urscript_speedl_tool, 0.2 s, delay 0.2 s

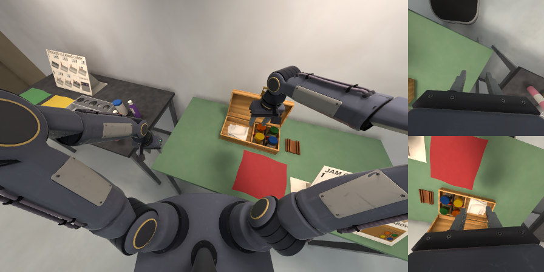R 235 457 388, 0 99 12, -100 0 0, 45. L -244 597 326, 0 99 12, -100 0 0, 45. Base. Head 0 55. Camera 789, 0 82 57, 100 0 0

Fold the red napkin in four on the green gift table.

speedl(in_tool([0.000, -0.001, 0.000, 0.00, 0.00, 0.00]), a=5) # right
rq_move(151) # right
speedl(in_tool([-0.001, 0.000, 0.000, 0.00, 0.00, 0.00]), a=5) # left
rq_move(150) # left
set_base([-0.022, -0.024, -0.48])
set_head([0.00, 0.00])
